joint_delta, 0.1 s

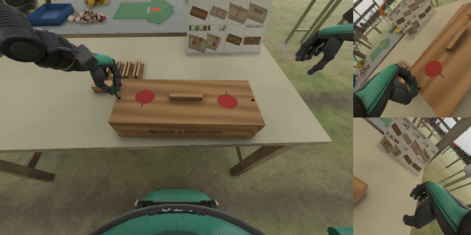R joints 86 86 -70 106 78 -63 22, 518 -415 186, 1 -1 -100, 100 -1 1, 52, tips 15 13 124, 21 80 125, 4 80 125, -13 80 121, -28 82 110. L joints 70 74 -57 132 69 -70 37, 441 196 151, -4 0 -100, -94 35 3, 7, tips 17 -36 123, 25 -55 125, 7 -60 125, -10 -43 56, -22 -42 51. Torso joints 233. Base. Head 0 49. Camera 135 0 451, 55 0 -83, 0 -100 0

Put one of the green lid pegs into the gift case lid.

R500500500500500500500501t500500500i500500500m500500500r500500500l500500500 L498496498496496501500493t502471486i496513494m498519489r500500500l501500500 B500500500
